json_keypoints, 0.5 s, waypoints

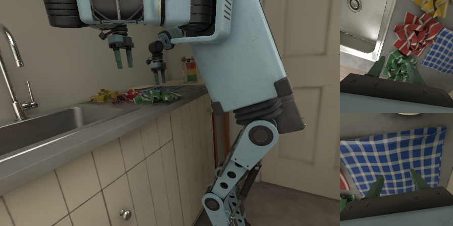R 461 -167 963, -1 0 -100, 6 -100 0, 70. L 415 165 1083, 1 0 -100, 7 -100 0, 60. Base. Camera -163 771 1064, 51 -82 -26, -86 -50 -12
{"right": {"points": [461.7, -167.0, 1082.6, 458.0, -122.4, 962.5, 463.9, -212.4, 962.7]}, "left": {"points": [413.8, 165.1, 1202.7, 418.2, 125.1, 1082.7, 412.5, 205.3, 1082.7]}, "base": [0.0, 0.0, 0.000]}

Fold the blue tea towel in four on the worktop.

{"right": {"points": [456.6, -159.0, 1075.0, 456.3, -114.4, 954.8, 455.3, -204.6, 955.3]}, "left": {"points": [404.1, 175.0, 1202.4, 404.3, 135.1, 1082.3, 406.0, 215.4, 1082.5]}, "base": [-0.3, -0.1, 0.000]}
